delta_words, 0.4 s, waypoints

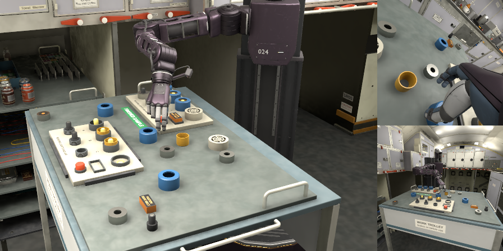R -73 562 1277, -1 100 0, -12 0 -99, 52, tips 13 7 104, 20 71 105, 5 72 105, -8 33 56, -18 33 50. Base. Camera 1438, 0 41 91, 100 0 0

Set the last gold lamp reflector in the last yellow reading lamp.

R right 58 down 18 near 14 ccw 10 open 1t500500500i500500500m500500500r500500500l500500500
